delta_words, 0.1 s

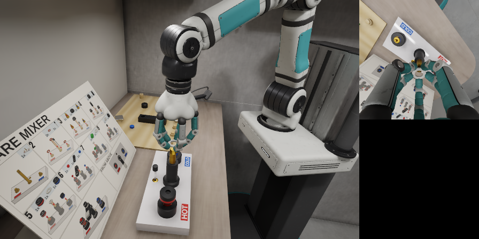R 8 325 465, 0 100 1, -32 1 -95, 26, tips 0 -20 147, 19 -6 146, 13 17 147, -13 18 147, -21 -6 146. Base. Camera 501, 3 48 88, 100 -7 0

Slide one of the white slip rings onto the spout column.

R left 1 down 4 near 3 tipaway 0 close 15t500510495i489503495m491490494r509489493l512504494 B500500500
